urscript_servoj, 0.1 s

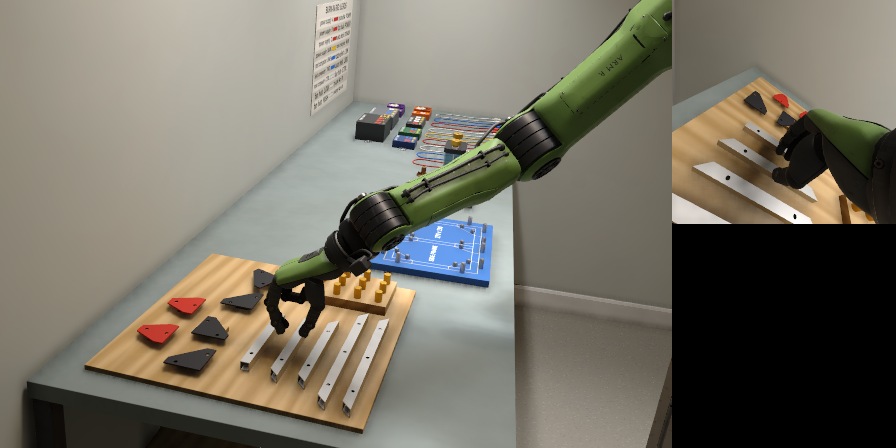R joints 7 37 64 -53 66, 446 -562 52, 2 -6 -100, 43 -90 6, 19, tips 15 30 125, 24 64 125, 6 64 125, -10 40 66. Torso joints 907. Base. Camera 1143 78 592, -72 -59 -36, -65 75 7
servoj([0.1155, 0.6412, 1.1147, -0.9332, 1.1494])
rq_move(205)
set_thumb([0.015, 0.030, 0.125])
set_index([0.024, 0.064, 0.125])
set_middle([0.006, 0.064, 0.125])
set_ring([-0.010, 0.040, 0.066])
set_torso([0.907])
set_base([0.000, 0.000, 0.0000])

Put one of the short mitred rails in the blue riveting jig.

servoj([0.1376, 0.6259, 1.0554, -0.8897, 1.1405])
set_thumb([0.015, 0.031, 0.124])
set_index([0.023, 0.063, 0.125])
set_middle([0.006, 0.063, 0.125])
set_base([0.000, 0.000, 0.0004])
